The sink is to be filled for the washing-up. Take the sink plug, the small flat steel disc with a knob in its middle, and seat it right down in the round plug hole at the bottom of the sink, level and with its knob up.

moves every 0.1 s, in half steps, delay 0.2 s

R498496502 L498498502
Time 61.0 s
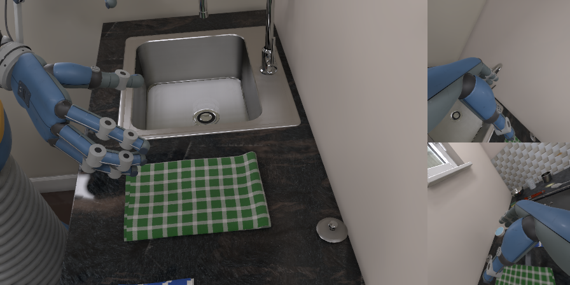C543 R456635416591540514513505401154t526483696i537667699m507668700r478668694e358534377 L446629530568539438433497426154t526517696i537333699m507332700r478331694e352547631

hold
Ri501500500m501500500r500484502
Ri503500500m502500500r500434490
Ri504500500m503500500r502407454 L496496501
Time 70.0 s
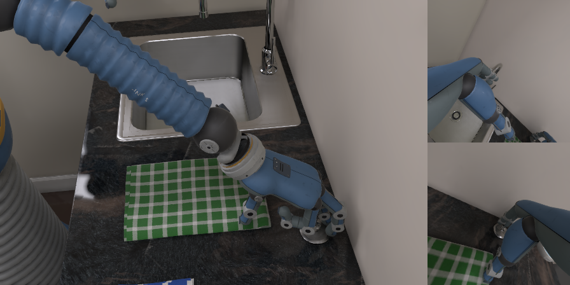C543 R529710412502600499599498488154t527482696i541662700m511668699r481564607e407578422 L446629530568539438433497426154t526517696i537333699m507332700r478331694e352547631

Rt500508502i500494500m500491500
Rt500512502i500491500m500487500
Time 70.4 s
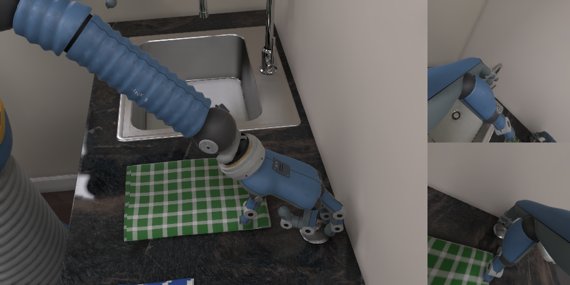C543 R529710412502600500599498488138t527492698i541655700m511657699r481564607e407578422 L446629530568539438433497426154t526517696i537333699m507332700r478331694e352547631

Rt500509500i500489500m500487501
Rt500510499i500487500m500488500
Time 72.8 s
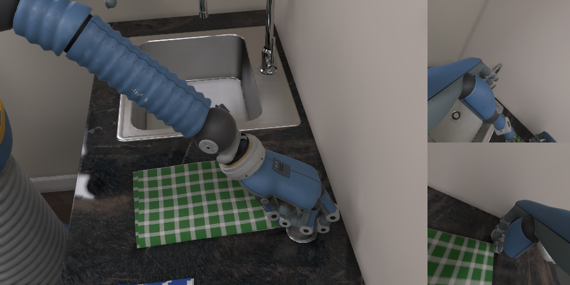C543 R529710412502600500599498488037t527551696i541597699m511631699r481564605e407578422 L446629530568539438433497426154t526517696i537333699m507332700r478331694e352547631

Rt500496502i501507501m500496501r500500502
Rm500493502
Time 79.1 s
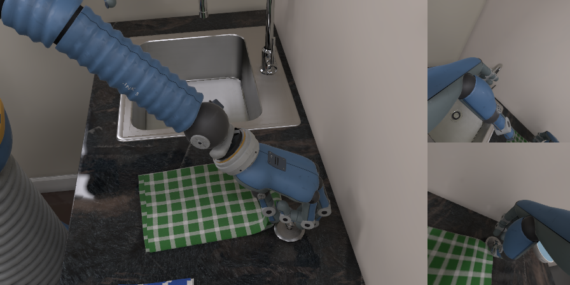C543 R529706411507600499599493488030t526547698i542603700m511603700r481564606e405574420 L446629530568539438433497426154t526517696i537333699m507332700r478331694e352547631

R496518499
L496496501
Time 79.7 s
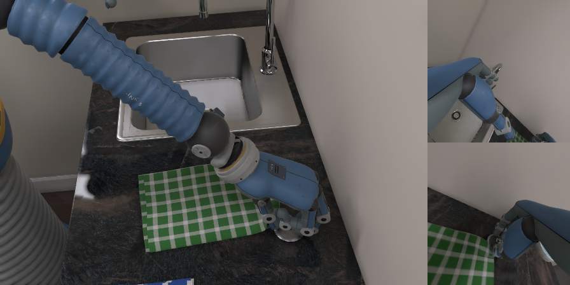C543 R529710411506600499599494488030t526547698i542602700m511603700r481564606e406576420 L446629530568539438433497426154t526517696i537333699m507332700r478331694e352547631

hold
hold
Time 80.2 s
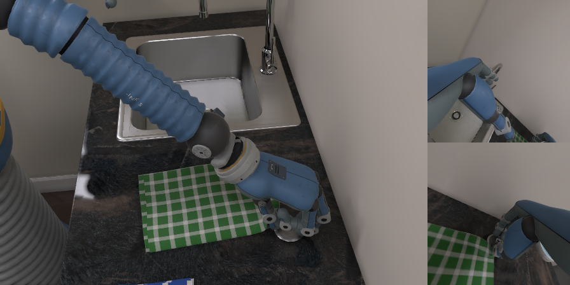C543 R529710411506600499599494488029t526547698i542602700m511603700r481564606e406577420 L446629530568539438433497426154t526517696i537333699m507332700r478331694e352547631

Rt500499500i500495500m500494500
Rt500499500i500499500m500494500
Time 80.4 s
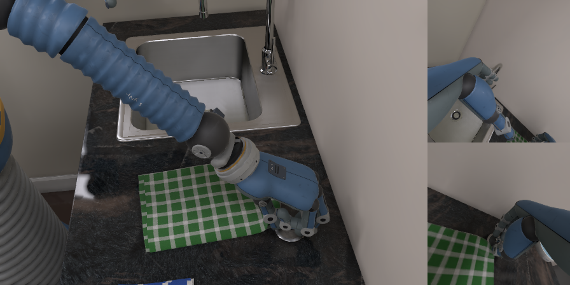C543 R529710411506600499599494488022t526551698i542598700m511599700r481564606e406577420 L446629530568539438433497426154t526517696i537333699m507332700r478331694e352547631

Rt500504499i499498499m500498499
Rt501514497i499494498m500496497r500501497
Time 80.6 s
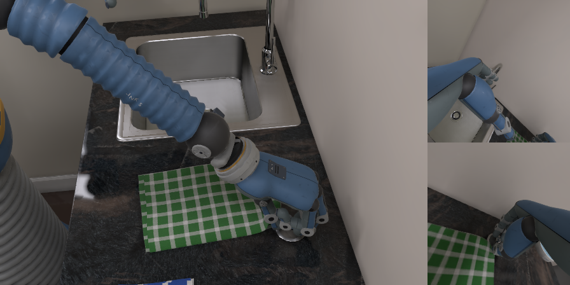C543 R529710411506600499599494488020t526550698i542596700m511596700r481564606e406577420 L446629530568539438433497426154t526517696i537333699m507332700r478331694e352547631

Rt502518496i499492498m499494497r500500495
R498490502r500500495
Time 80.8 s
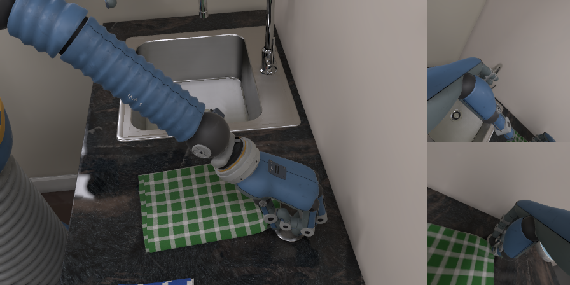C543 R529710411506600499599494488018t526551698i542596700m511595699r481565606e406577420 L446629530568539438433497426154t526517696i537333699m507332700r478331694e352547631

R498480502t503517496i498492498r500500495
R495464503500500498500t503517495i498490497m500495498r500500495
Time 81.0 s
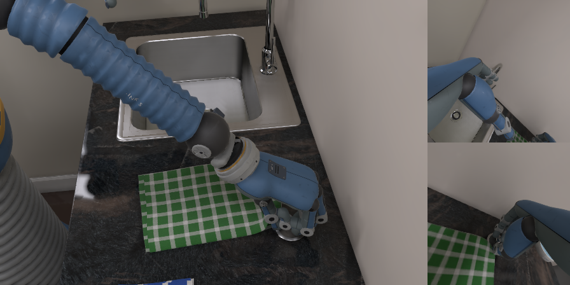C543 R529710411506600499599494488016t525553698i542596700m511592698r481565603e406577420 L446629530568539438433497426154t526517696i537333699m507332700r478331694e352547631

R493448505t503517495r500501495
R486440509499500494500r500501496
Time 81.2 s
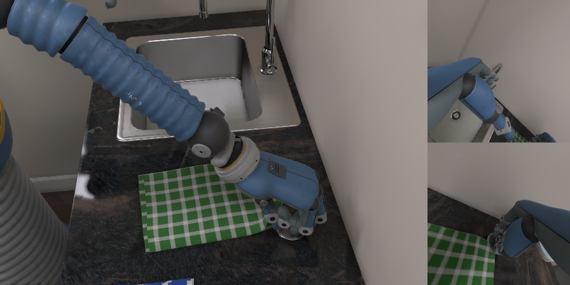C543 R529708411507600499599493488014t524554698i542596700m510591698r481565599e405575420 L446629530568539438433497426154t526517696i537333699m507332700r478331694e352547631

R480442516498500491500t504518495m500495498r500501496
R480452520498500489500i498489497r500501496
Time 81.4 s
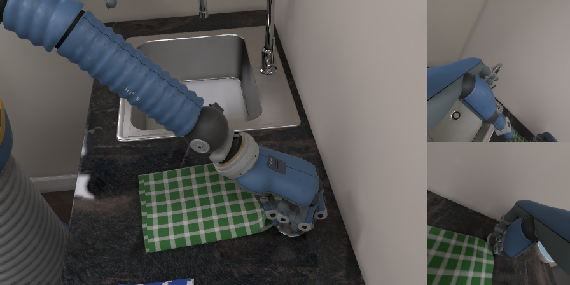C543 R529703412508600499599492488014t523554698i542596700m510591698r481566596e403571420 L446629530568539438433497426154t526517696i537333699m507332700r478331694e352547631

R482468517t505520494m500494498r500501496
R488482510499500496500t505522493i497488496m500493497r500502497
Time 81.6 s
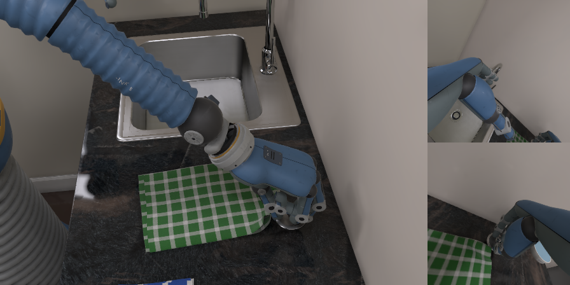C543 R528699413511599498599488488014t523554698i542596700m510591698r481566594e401566421 L446629530568539438433497426154t526517696i537333699m507332700r478331694e352547631

R493492503500500500500r500502498
hold
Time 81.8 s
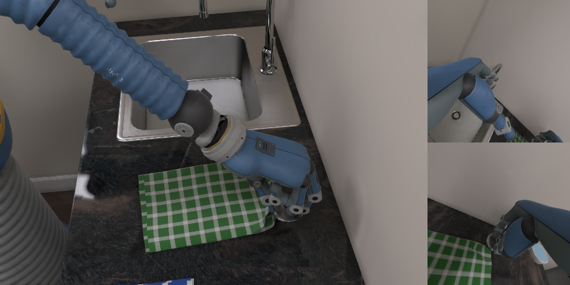C543 R526696414514599498598486488013t523554698i543595700m511590698r481567591e400564422 L446629530568539438433497426154t526517696i537333699m507332700r478331694e352547631

R498494500
hold
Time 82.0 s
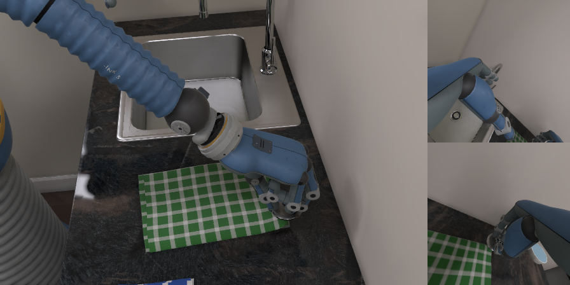C543 R526696414514599498598486488013t523554698i542595700m511590698r481568590e400564422 L446629530568539438433497426154t526517696i537333699m507332700r478331694e352547631

hold
R493492515500496498500
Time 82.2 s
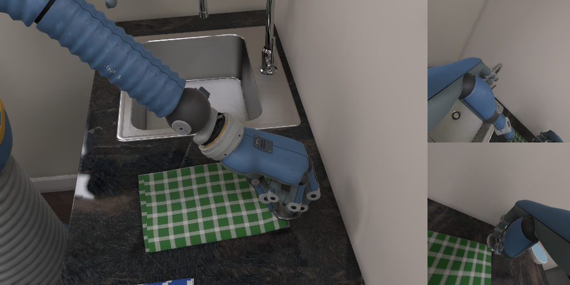C543 R526696414514599498598486488013t523554698i542595700m511590698r481569590e400564422 L446629530568539438433497426154t526517696i537333699m507332700r478331694e352547631

R487490534499492496500
R476486567500486492500
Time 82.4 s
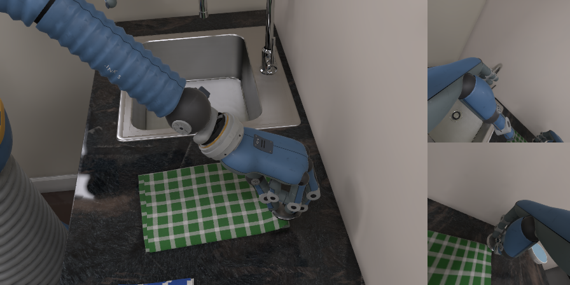C543 R526696415514599498598486489013t523554698i542595700m511590698r481569590e400563421 L446629530568539438433497426154t526517696i537333699m507332700r478331694e352547631

R467484593498482489500
R461480612500478488500
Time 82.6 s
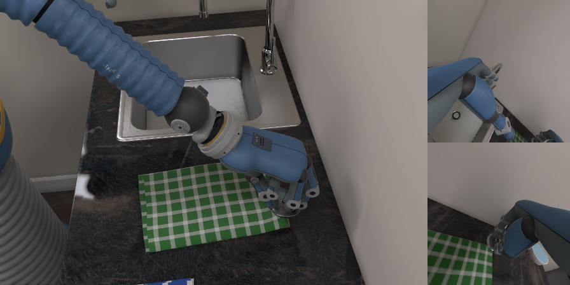C543 R525695418515599498598484491013t523554698i542595700m511590698r481569590e399561421 L446629530568539438433497426154t526517696i537333699m507332700r478331694e352547631

R459478620500474488500
R459480622502472490500
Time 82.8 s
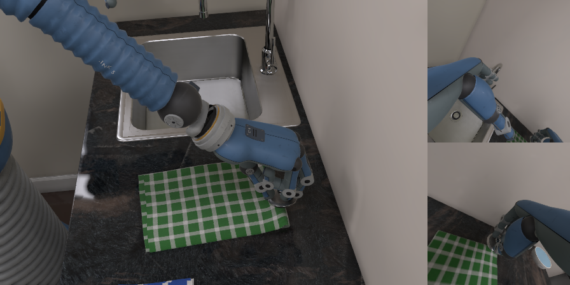C543 R522694429521598499598479499013t523554698i542595700m511590698r481569590e397558422 L446629530568539438433497426154t526517696i537333699m507332700r478331694e352547631

R459482622504472493500e498500479
R459486622504472493500
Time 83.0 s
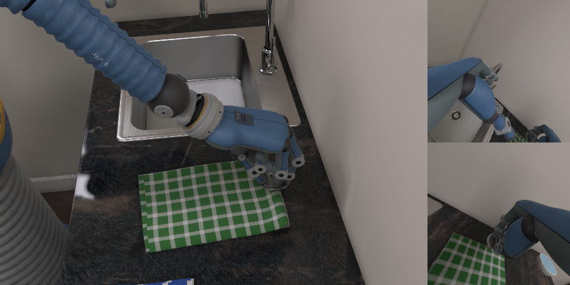C543 R519692437524597500597476505013t523554698i542595700m511590698r481569590e395556421 L446629530568539438433497426154t526517696i537333699m507332700r478331694e352547631

R459486624504470493500
R459488624506468493500
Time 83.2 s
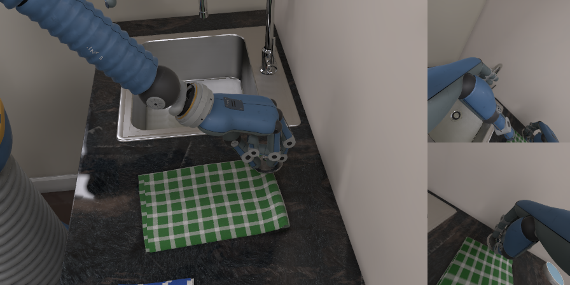C543 R515691451527596502595473515013t523554698i542595700m511590698r481569590e394555420 L446629530568539438433497426154t526517696i537333699m507332700r478331694e352547631

R459492624505468495500
R459496622505468497500
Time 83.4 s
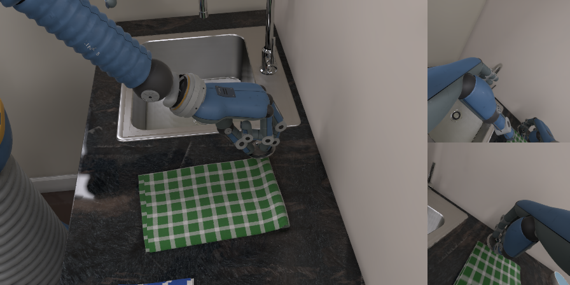C543 R512690460529596504593471521013t523554698i542595700m511590698r481569590e394554420 L446629530568539438433497426154t526517696i537333699m507332700r478331694e352547631

R459500622505468497500
R461506623505466497500
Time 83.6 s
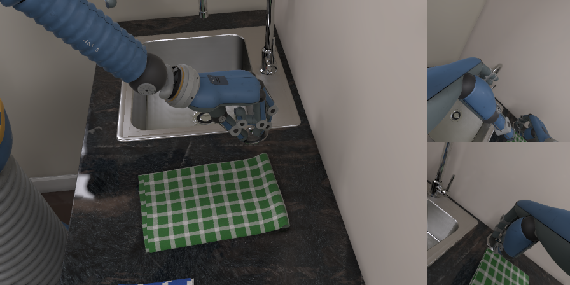C543 R508690474530595509589468532013t523554698i542595700m511590698r481569590e395555419 L446629530568539438433497426154t526517696i537333699m507332700r478331694e352547631

R459512620507466497500
R460520618506464499500
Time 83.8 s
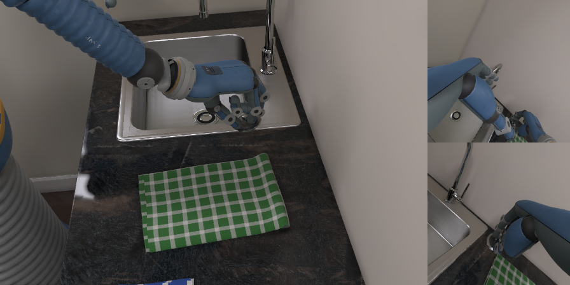C543 R505690485531594512585467540013t523554698i542595700m511590698r481569590e396557419 L446629530568539438433497426154t526517696i537333699m507332700r478331694e352547631

R460526616504464501500
R461540612502462502500
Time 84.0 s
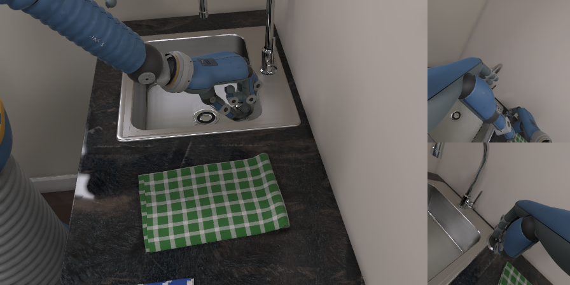C543 R502691493530594515582467547013t523554698i542595700m511590698r481569590e398560418 L446629530568539438433497426154t526517696i537333699m507332700r478331694e352547631

R462550609501462504500
R464564599499462506500
